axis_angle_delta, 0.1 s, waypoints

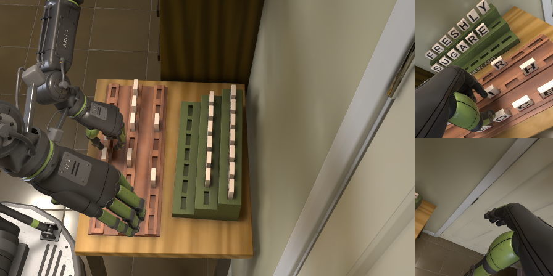R 453 -157 489, 0 0 -100, 100 0 0, 96, tips 15 -12 123, 21 106 124, 4 106 125, -13 107 122, -28 104 102. L 358 185 92, 0 0 -100, -99 -12 0, 12, tips 15 -27 124, 15 -66 125, 7 -43 74, -10 -40 66, -21 -39 59. Base. Camera 614 -509 1235, -2 55 -83, 99 13 6

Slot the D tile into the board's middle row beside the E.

right position: 0.1 -0.1 -0.1
left position: -1.6 0.2 -1.6; rotation: 0.11 0.98 -0.19 0.3; gripper: 1.3; thumb: 0.0 0.0 0.0; index: 0.0 -0.1 0.0; middle: 0.0 0.0 0.0; little: 0.0 0.0 0.0
base: 0.0 0.1 0.0
